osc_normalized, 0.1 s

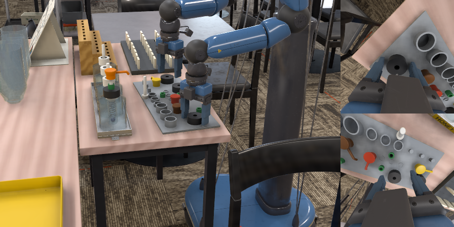R 331 -40 91, 0 0 -100, 60 -80 0, 70. L 298 217 23, 0 0 -100, 64 -77 0, 70. Base. Camera 664 1560 697, -19 -88 -43, -98 20 1

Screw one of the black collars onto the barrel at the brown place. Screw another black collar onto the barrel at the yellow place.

[-0.065, -0.012, -0.024, -0.001, -0.001, 0.024, -0.50, 0.000, 0.000, 0.000, 0.000, 0.000, 0.000, -0.49, 0.000, 0.000, 0.000]
